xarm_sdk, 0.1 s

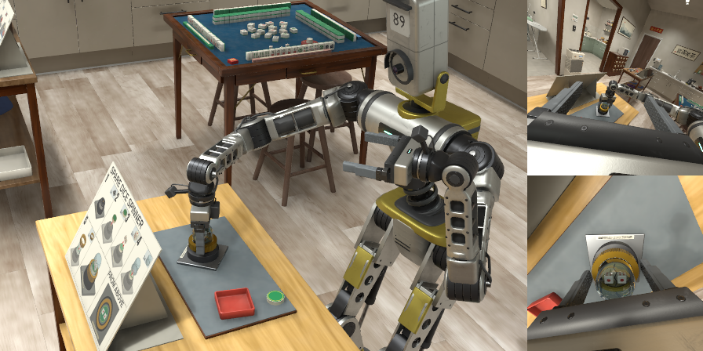R 543 -233 64, 0 0 -100, -62 -79 0, 85. L 399 171 467, 44 -90 -7, -89 -44 13, 110. Base. Camera 1347 1124 1155, -52 -70 -49, -81 58 3
right.set_servo_cartesian([543.2, -233.2, 63.6, -179.8, 0.2, -38.0])
right.set_gripper_position(658)
left.set_servo_cartesian([399.3, 171.5, 466.8, 117.4, -81.3, -1.1])
left.set_gripper_position(850)
base.move(0.0, 0.0, 0.0)

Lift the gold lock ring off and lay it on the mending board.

right.set_servo_cartesian([543.2, -233.2, 63.4, -179.8, 0.1, -64.0])
base.move(-0.2, 0.0, 0.0)
